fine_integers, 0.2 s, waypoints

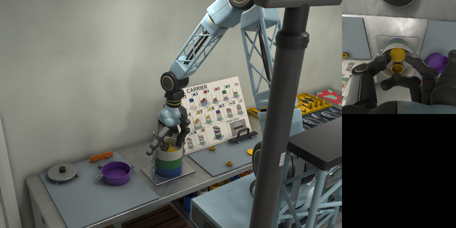R 601 7 158, -1 2 -100, 3 100 2, 36, tips 0 -33 176, 30 123 158, 0 26 178, -30 -25 119. Base. Camera -506 774 972, 74 -51 -45, -56 -83 2
60127,657,15846,-460,-31341,-306,3601,0,-3290,17566,3034,12307,15819,0,2641,17801,-3035,-2528,11925,0,0,0

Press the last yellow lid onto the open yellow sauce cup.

58668,-693,17590,-471,-31333,-301,3604,0,-3267,17569,3034,12245,15878,0,2602,17786,-3034,-2520,11918,12,0,-2
